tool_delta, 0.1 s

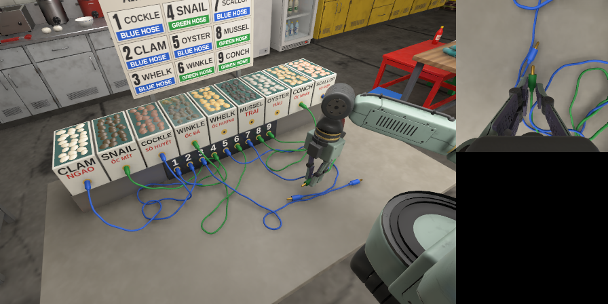R 219 551 491, -9 99 -6, -60 0 80, 14. Base. Camera 608, -4 67 75, 100 6 0

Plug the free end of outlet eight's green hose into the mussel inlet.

R501500489500500500486
